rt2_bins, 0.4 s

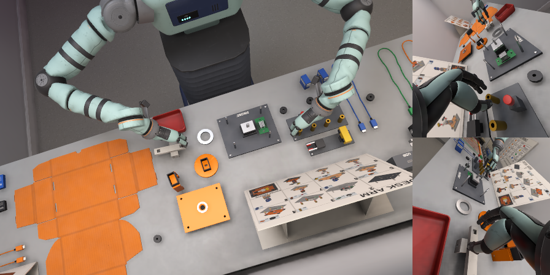R 426 -206 65, -1 0 -100, 54 84 0, 42, tips 13 12 105, 20 67 106, 5 67 106. L 510 205 60, 0 0 -100, -35 94 0, 23, tips 13 -23 104, 20 -58 105, 5 -59 105. Base. Camera 854 -46 1124, -36 -5 -93, 26 95 -15

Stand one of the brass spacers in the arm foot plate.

0 128 128 128 128 128 128 121 128 128 128 128 128 128 128 128 128 128 128 116 129 128 128 210 128 125 129 128 131 128 128 132 128 128 128 128
